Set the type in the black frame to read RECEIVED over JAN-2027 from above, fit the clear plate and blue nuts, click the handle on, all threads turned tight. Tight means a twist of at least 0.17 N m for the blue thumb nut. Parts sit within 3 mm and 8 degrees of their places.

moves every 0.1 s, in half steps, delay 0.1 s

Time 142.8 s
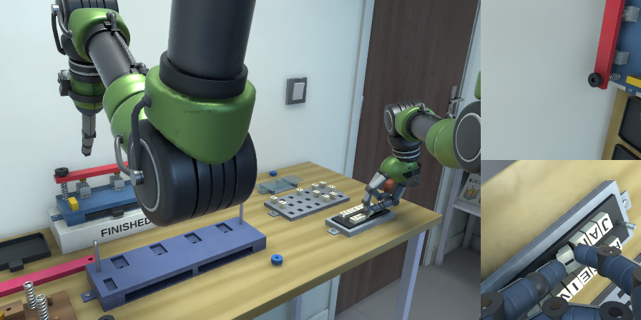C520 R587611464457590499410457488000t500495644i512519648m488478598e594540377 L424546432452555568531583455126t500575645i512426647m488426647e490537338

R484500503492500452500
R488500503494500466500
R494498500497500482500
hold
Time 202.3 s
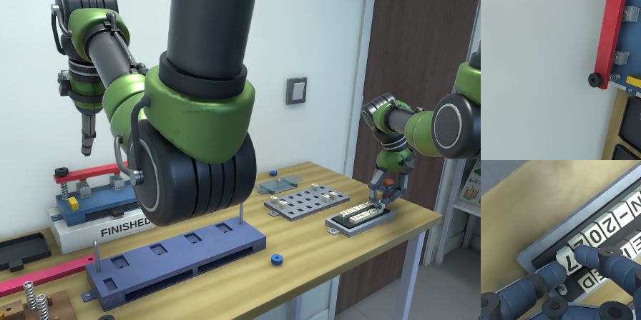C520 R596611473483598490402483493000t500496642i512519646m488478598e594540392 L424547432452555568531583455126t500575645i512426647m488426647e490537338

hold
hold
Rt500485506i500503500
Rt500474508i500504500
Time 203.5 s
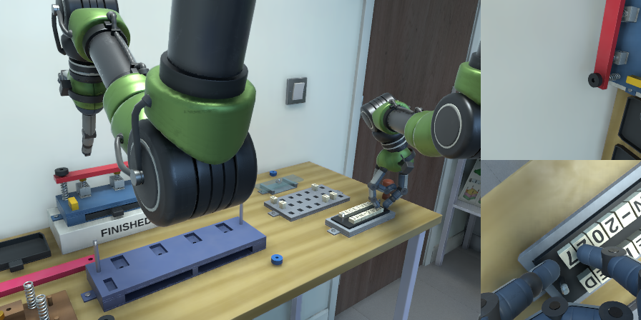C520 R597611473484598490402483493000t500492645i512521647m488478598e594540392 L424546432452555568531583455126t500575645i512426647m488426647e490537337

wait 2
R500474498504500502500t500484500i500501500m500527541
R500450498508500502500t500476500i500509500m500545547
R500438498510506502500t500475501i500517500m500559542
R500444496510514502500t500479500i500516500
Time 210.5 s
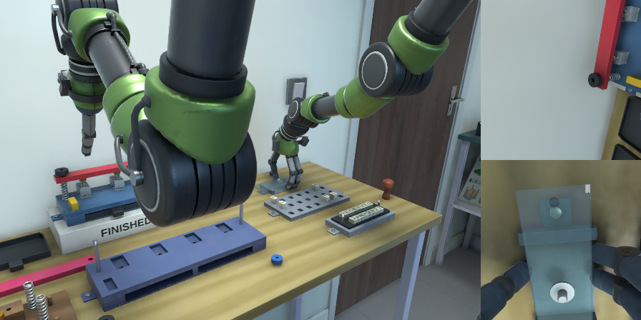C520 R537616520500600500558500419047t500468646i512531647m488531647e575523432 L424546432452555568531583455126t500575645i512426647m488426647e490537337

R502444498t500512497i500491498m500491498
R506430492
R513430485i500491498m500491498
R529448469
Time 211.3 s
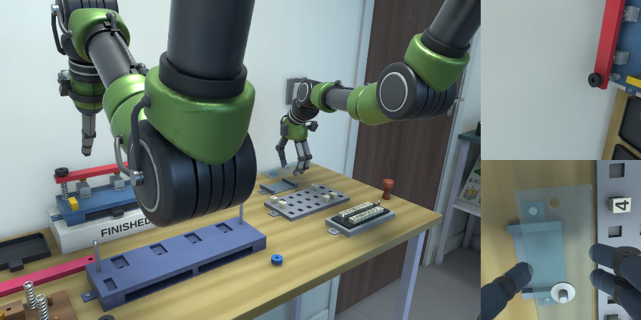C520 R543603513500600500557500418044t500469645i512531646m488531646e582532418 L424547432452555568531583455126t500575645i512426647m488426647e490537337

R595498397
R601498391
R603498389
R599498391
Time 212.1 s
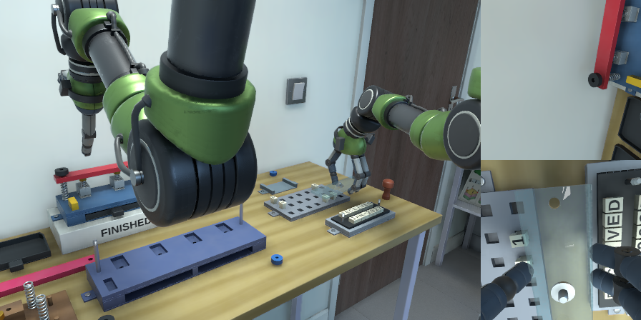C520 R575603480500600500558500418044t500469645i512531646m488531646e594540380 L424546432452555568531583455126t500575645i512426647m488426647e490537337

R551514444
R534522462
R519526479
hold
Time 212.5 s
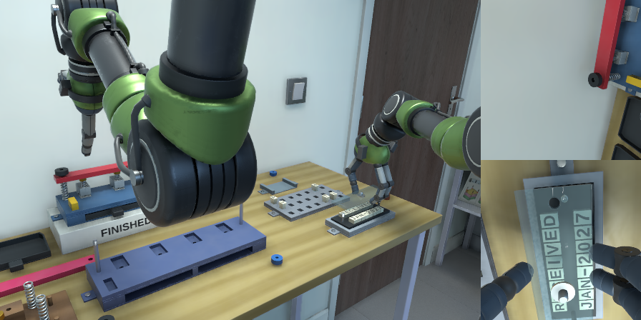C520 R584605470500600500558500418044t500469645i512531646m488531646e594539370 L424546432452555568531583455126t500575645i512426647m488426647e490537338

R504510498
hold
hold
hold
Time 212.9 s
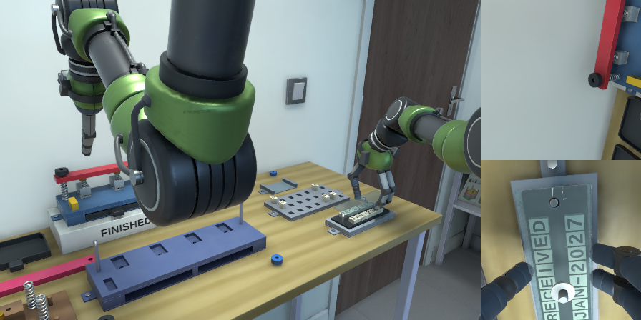C520 R585607469500600500557500418044t500469645i512531646m488531646e594539369 L424546432452555568531583455126t500575645i512426647m488426647e490537338

R500502498498500502500
R498506498494498504500
R498510498
R498512498
R500512498498500502500
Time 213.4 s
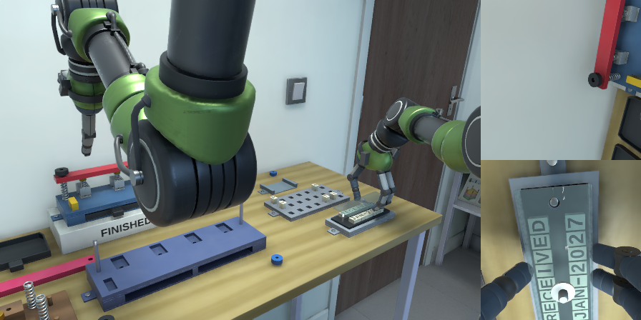C520 R585608469499600498558499419044t500469645i512531646m488531646e594540371 L424546432452555568531583455126t500575645i512426647m488426647e490537338

R502512498
R502512498
R502512498
R500510498
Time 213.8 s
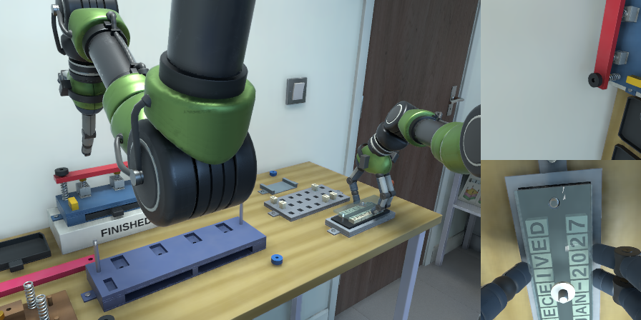C520 R585611469498600497558498419044t500469645i512531646m488531646e594540371 L424546432452555568531583455126t500575645i512426647m488426647e490537338

R500508500
hold
hold
hold
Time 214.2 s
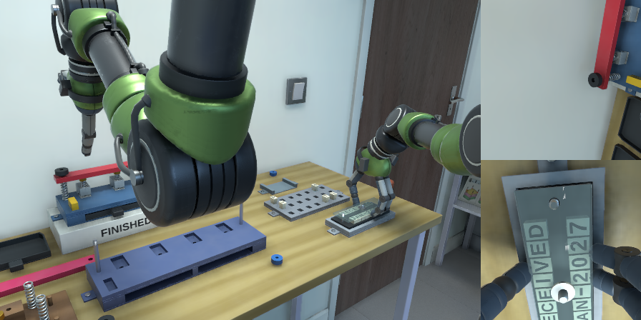C520 R585612469498600497558498419044t500469645i512531646m488531646e594540372 L424546432452555568531583455126t500575645i512426647m488426647e490537338

hold
Rt500505499i500495499m500495499
Rt500499500i500499500m500499500
Rt500498500i500502500m500502500
Rt500498500i500503500m500503500
Rt500497500i500504500m500504500
Rt500497500i500504500m500504500
Rt500497500
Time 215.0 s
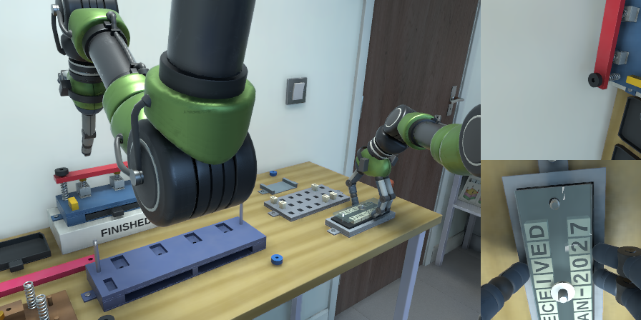C520 R585612469498600497558499419051t500466645i512534646m488534647e594540372 L424546432452555568531583455126t500575645i512426647m488426647e490537338

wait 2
Rt500499500
hold
R500496498
R500482498
R502458498
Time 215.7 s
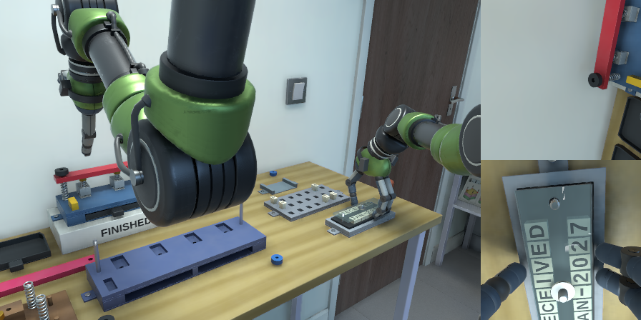C520 R585612469498600497558499419056t500463645i512536646m488536647e594540372 L424546432452555568531583455126t500575645i512426647m488426647e490537338

R498442494500494500500
R489438488500486500500
R477448477500476500500
R460464466502466500500
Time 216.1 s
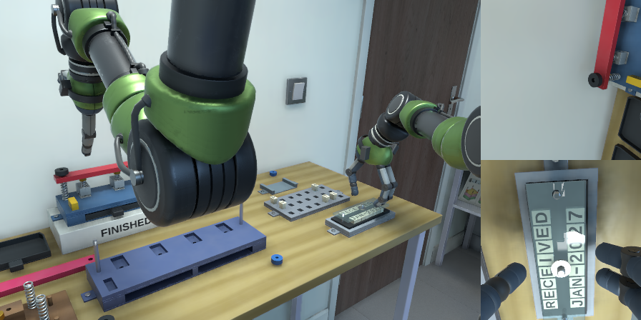C520 R584604469498600497562499421056t500463645i512536646m488536647e594540370 L424546432452555568531583455126t500575645i512426647m488426647e490537338

R442480451502458500500
R427490439502448500500
R414496428500442500500
R402498421500436500500
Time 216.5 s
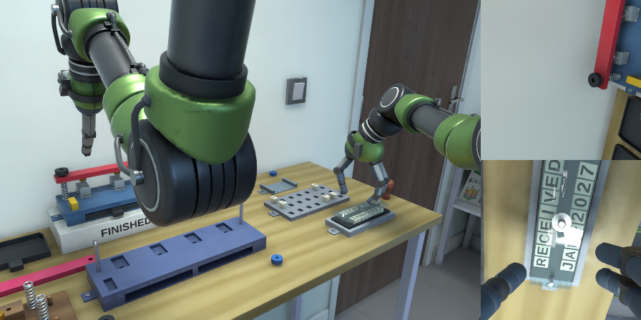C520 R574600461500600498579499439056t500463645i512536646m488536647e595539366 L424546432452555568531583455126t500575645i512426647m488426647e490537338

R396500413500434500500
R390500409502430502500
R385500405502430502500
R385500405500428502500
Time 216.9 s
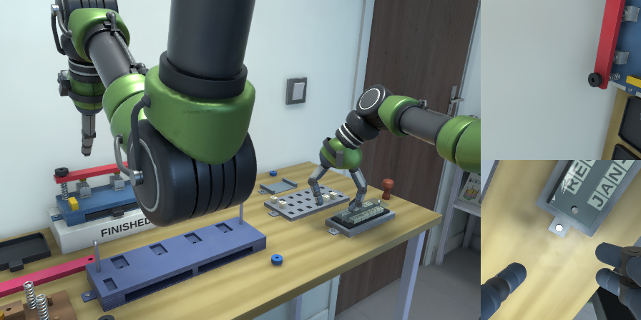C520 R557600447501600499596499473056t500463645i512536646m488536647e600538362 L424546432452555568531583455126t500575645i512426647m488426647e490537338

R387498407500430502500
R392498411500432502500
R400502417500436504500
R408510424498440504500
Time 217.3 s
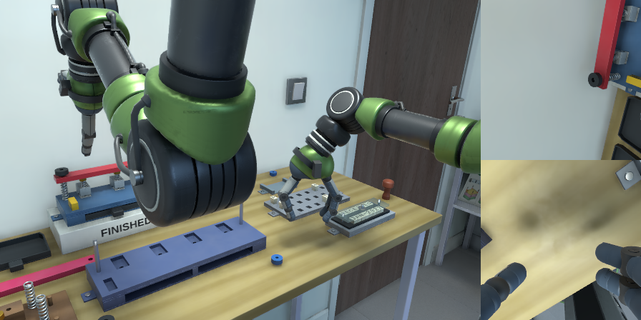C520 R538600432502600500599498512056t500463645i512536646m488536647e606538364 L424546432452555568531583455126t500575645i512426647m488426647e490537338

R423524436498446502500
R436542449500452502500
R454552462500462502500
R473552477500474502500
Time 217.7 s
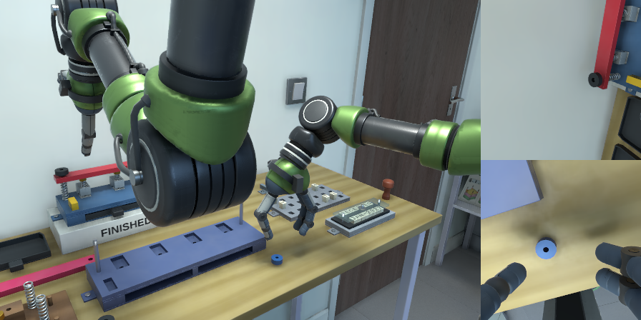C520 R526605422501600500591499542056t500463645i512536646m488536647e606539371 L424546432452555568531583455126t500575645i512426647m488426647e490537338

R487538487498486502500
R496522494
hold
hold
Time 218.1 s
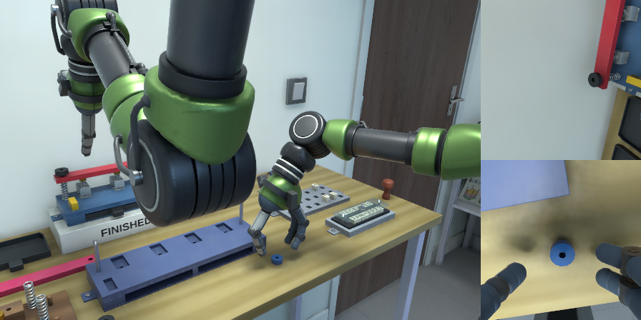C520 R523611420500600500587500550056t500463645i512536646m488536647e604539374 L424546432452555568531583455126t500575645i512426647m488426647e490537338

hold
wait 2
R502508498t500508500i500492500m500492500
R500516498t500502500i500499500m500499500
R500522498t500505500i500496500m500496500
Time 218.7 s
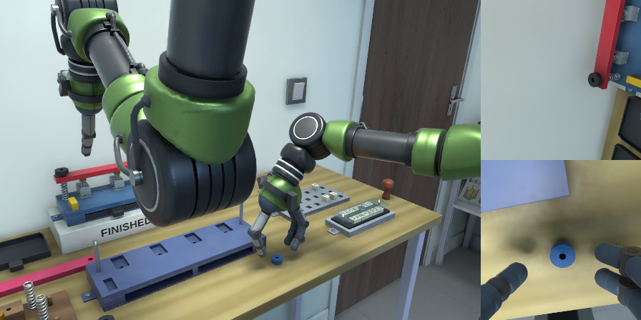C520 R523612420500600500587500549050t500466645i512533646m488533647e603539374 L424547432452555568531583455126t500575645i512426647m488426647e490537338

R500522498t500505500i500495500m500495500
R502520500t500504500i500495500m500495500
R502518500t500504500i500495500m500495500
R502514500t500504500i500495500m500495500
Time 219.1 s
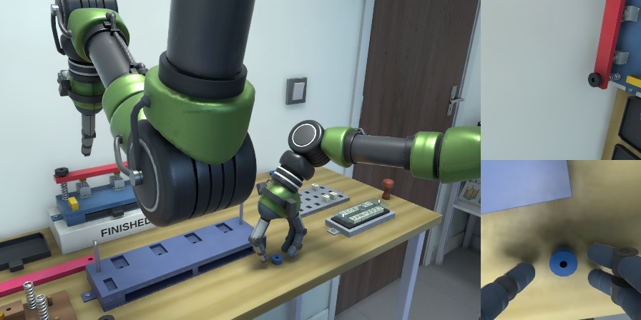C520 R523615420500600500587500550041t500471645i512529646m488529647e603540375 L424546432452555568531583455126t500575645i512426647m488426647e490537338

R502510498t500503500i500498500m500498500
R502506498t500507499i500495499m500494499
Rt500501500i500499500m500499500
R500502498t500504499i500496499m500495499
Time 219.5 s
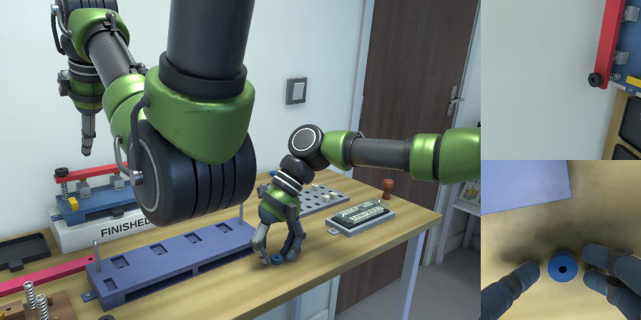C520 R523617420500600500587500550032t500476645i512525646m488524646e602540375 L424546432452555568531583455126t500575645i512426647m488426647e490537338

Rt500498501i500500501m500501501
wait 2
Rm500501500
hold
R502498500500498500500t500505500i500494500m500494500
Rm500494500
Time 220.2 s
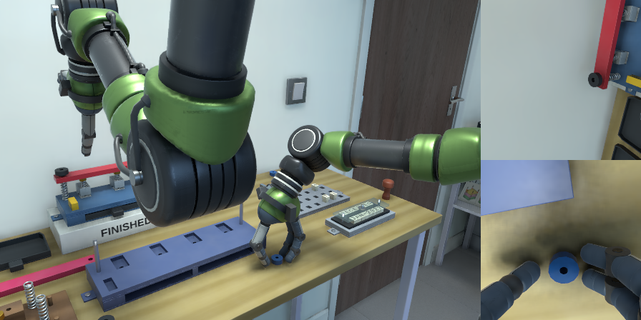C520 R523617420500600500587500550033t500474646i512524647m488524647e602540375 L424546432452555568531583455126t500575645i512426647m488426647e490537338

R502498500500496500500t500505500i500494500
Rt500505500i500494500m500494500
Rt500505500i500494500m500494500
Rt500505500i500494500m500494500
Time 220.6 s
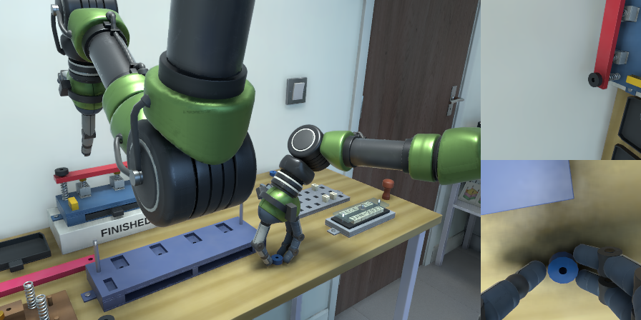C520 R523617420500600500586500551021t500480646i512518647m488518647e602540375 L424546432452555568531583455126t500575645i512426647m488426647e490537338

Rt500501500i500494500m500494500
R502500498502502500500t500504498i500496498m500496498
R502484498t500511495i500493496m500492496
R502458498t500518493i500490495m500489495
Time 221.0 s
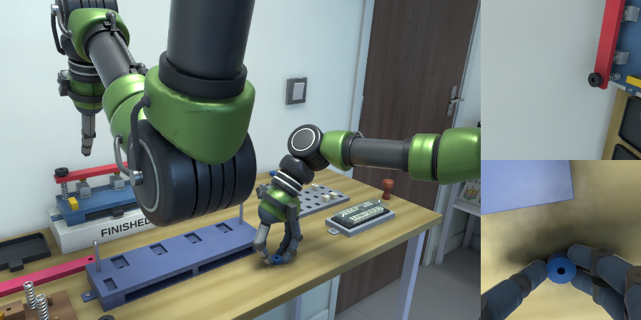C520 R523617420500600500586500551016t500481646i512514648m488514648e602540375 L424546432452555568531583455126t500575645i512426647m488426647e490537338

R504434502500502500500t500517493i500489495m500488495
R512428505
R527438517
R541456530
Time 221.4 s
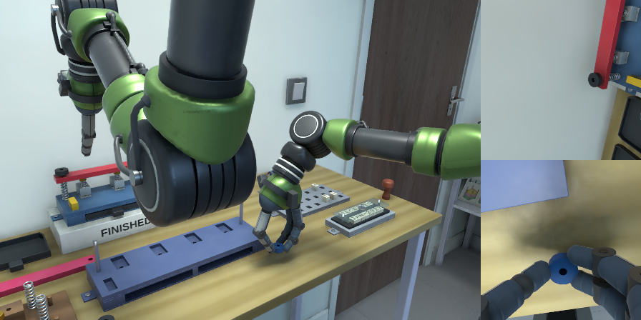C520 R523609420500600500587500550013t500484645i512514646m488514647e604539374 L424546432452555568531583455126t500575645i512426647m488426647e490537338

R558472543500498500500t500514494
R575486557
R589494568
R602498575500498500500
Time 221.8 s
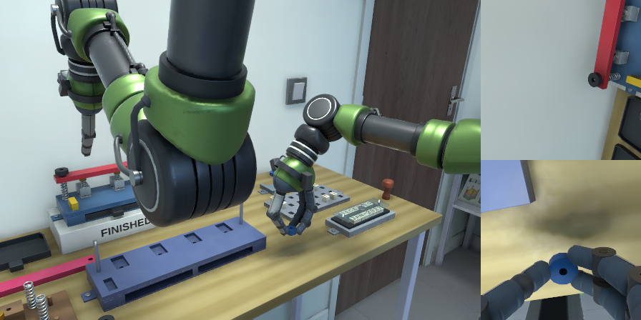C520 R532603427500600500586500550013t500484645i512514646m488514647e604539371 L424546432452555568531583455126t500575645i512426647m488426647e490537338

R612500583
R618500588502498500500
R625500592
R627500596504496500500
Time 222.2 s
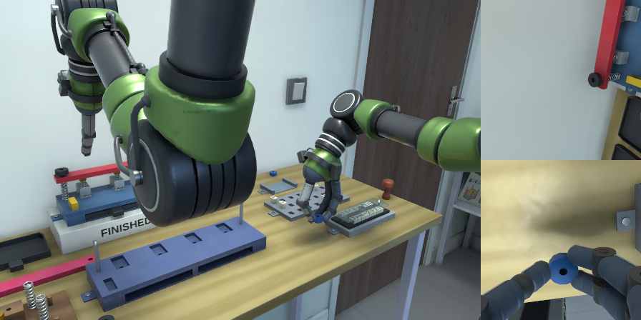C520 R549603440499600500586501551013t500484645i512514646m488514647e599539370 L424546432452555568531583455126t500575645i512426647m488426647e490537338

R627500596506496500500
R625498594508496500500
R620498590510498500500
R614500585510498500500
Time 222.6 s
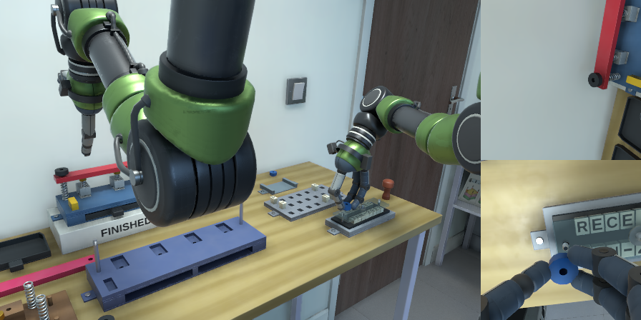C520 R569603456498600502585501553013t500484645i512514646m488514647e595540378 L424546432452555568531583455126t500575645i512426647m488426647e490537338

R604500577512498497500
R591500568510498498500
R577500556510498498500
R560502543508498498500
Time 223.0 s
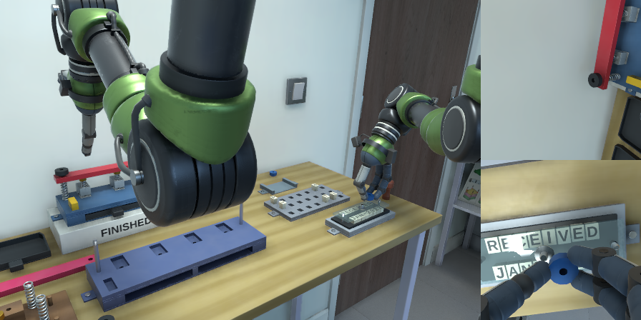C520 R587603470497600508584498554013t500484645i512514646m488514647e595540389 L424546432452555568531583455126t500575645i512426647m488426647e490537337

R543504530500500496500
R525508519484500495500
R512506509478500495500
R504502506482500497500
